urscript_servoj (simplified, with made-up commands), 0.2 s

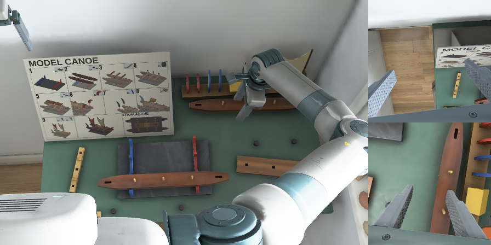R joints 43 54 -65 80 76 -66 -63, 575 -426 87, 2 18 -98, 99 -12 0, 62. L joints 74 30 -67 78 73 -101 44, 711 217 359, 0 0 -100, 0 -100 0, 128. Torso joints 901. Base. Camera -23 -158 1362, 41 -6 -91, -15 -99 0
right: servoj([0.7429, 0.9497, -1.1275, 1.4024, 1.3265, -1.1580, -1.0978])
right: rq_move(132)
left: servoj([1.2973, 0.5197, -1.1734, 1.3659, 1.2790, -1.7664, 0.7693])
left: rq_move(0)
set_torso([0.901])
set_base([0.000, 0.000, 0.0000])

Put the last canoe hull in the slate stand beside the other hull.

right: servoj([0.7749, 0.9164, -1.1119, 1.2377, 1.3680, -1.1659, -1.2376])
set_base([0.000, 0.000, 0.0004])
